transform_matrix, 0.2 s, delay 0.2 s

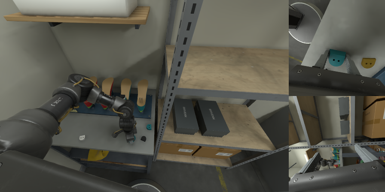R 75 -215 -26, 99 9 10, 11 -11 -99, 110. L 400 178 13, 0 0 -100, 89 46 0, 51. Base. Camera 128 19 744, 67 16 -73, 23 -97 0
right matrix: 0.081 0.114 0.990 0.075 -0.989 -0.113 0.094 -0.215 0.123 -0.987 0.103 -0.026; gripper: 0.110
left matrix: -0.459 0.888 -0.001 0.400 0.888 0.459 0.002 0.178 0.002 0.000 -1.000 0.013; gripper: 0.051
base: 0.000 0.000 0.000

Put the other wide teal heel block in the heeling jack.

right matrix: 0.081 0.113 0.990 0.075 -0.989 -0.113 0.094 -0.215 0.123 -0.987 0.103 -0.026
left matrix: -0.200 0.980 0.002 0.403 0.980 0.200 -0.002 0.178 -0.002 0.001 -1.000 0.111; gripper: 0.048
